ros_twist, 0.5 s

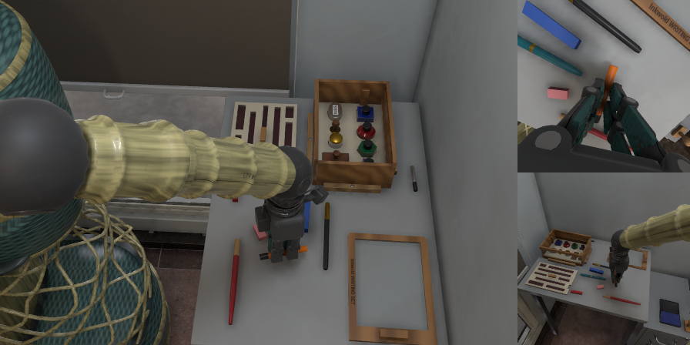R 617 -195 50, 0 0 -100, 22 -98 0, 11. Camera 591 -820 1074, -2 62 -78, 100 1 -1

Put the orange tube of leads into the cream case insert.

twist: {linear: {x: -0.052, y: 0.146, z: 0.002}, angular: {x: 0.01, y: 0.01, z: 0.68}}
gripper: {position: 0.009}
